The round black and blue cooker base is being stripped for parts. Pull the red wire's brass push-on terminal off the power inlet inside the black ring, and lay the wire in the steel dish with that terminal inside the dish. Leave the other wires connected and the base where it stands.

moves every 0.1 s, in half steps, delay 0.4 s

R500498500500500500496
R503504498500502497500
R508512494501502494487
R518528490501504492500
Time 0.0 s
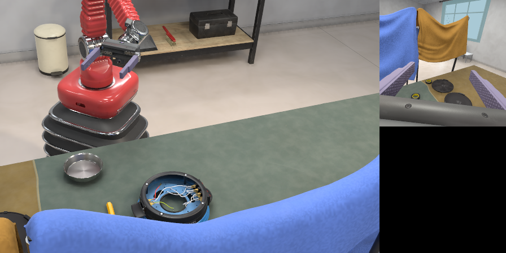C536 R441683576469507405405502531128

R526544484502508486473
R538562478505512479500
R548576474506514477474
R553584471506514474500
R554588469507514471477
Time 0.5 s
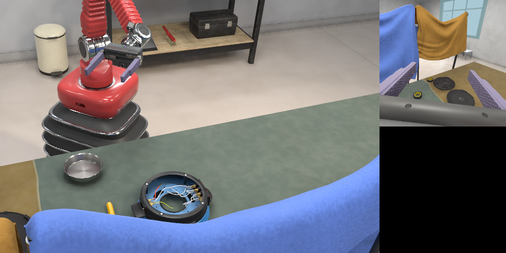C536 R444688575467509406406506534116

R554588469507516471500
R555588471505516472480
R555586471505514472500
R555586471508514473480
R555586471508514473500
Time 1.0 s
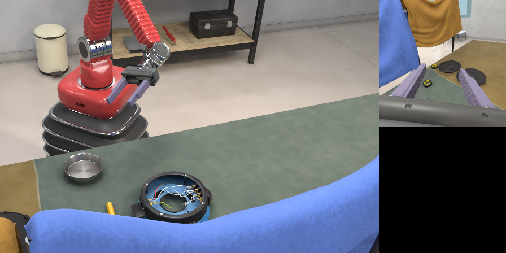C536 R458711567458523412416526547073

R556588468507514471479
R556588468507514471500
R557586470505514472476
R555584471505514472500
R551584472506514474500
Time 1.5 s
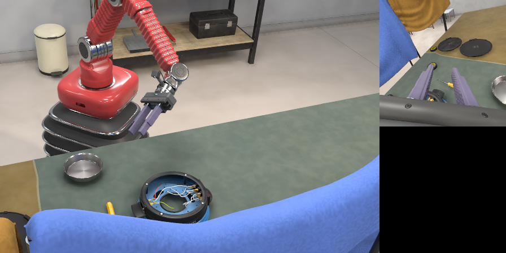C536 R473735559454540421433543560038

R542578469504512475500
R535572466504510478500
R523560467503508483500
R512548472502504489500
R505532479501502492500
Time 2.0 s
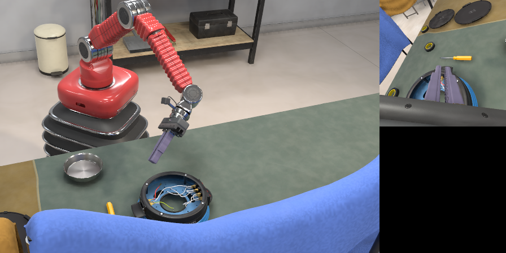C536 R487759551455555430455554571009

R504520488501500494500
R503510493500500497500
hold
hold
hold
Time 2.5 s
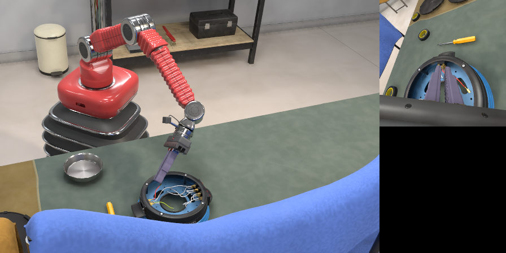C536 R492773543458562434467557575009

hold
R497496500
R497494500
hold
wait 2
R496502498
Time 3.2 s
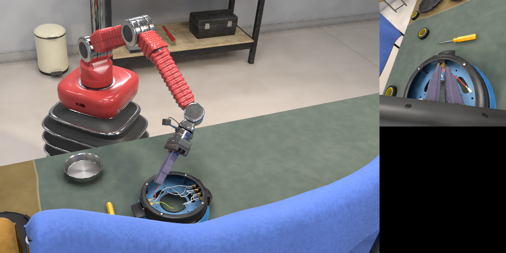C536 R492774543458563434467557575009

R493506493
R487514485
R485520479
R485522479499502498500
R486520480
R487518482500500500500
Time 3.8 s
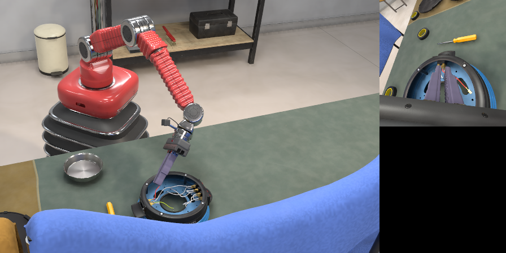C536 R491775542458563434467557575009

R490516485
R492512486
R494510487
R496508491
R498504494
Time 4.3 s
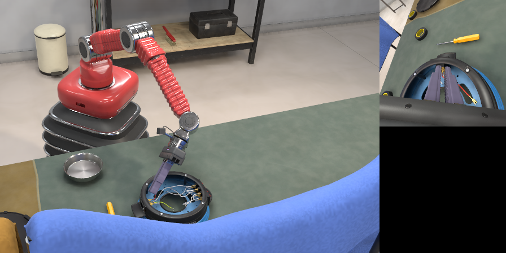C536 R487781536458563434468557575009

R498500497
hold
R498498501500500500497
R500498500
hold
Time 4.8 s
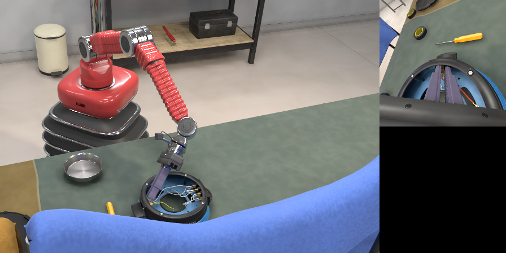C536 R486784533458563434468557575009

hold
hold
R498498501500500500497
hold
hold
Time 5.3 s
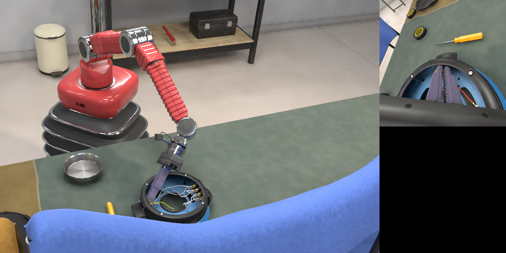C536 R486784533458563434468557575004

R498498501500500500504
hold
hold
hold
hold
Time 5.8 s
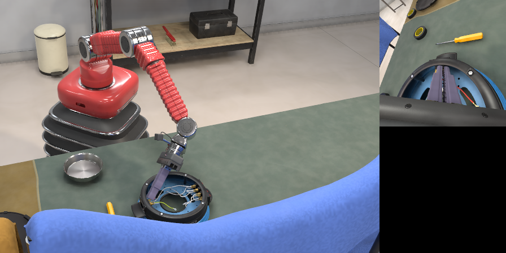C536 R486784533458563434468557575003

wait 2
R499498498500486500500
R498498497500470500500
R498498497500462500500
R499498498500468500500
R498498501502494499500
R498498501502522499500
R501498502500536500500
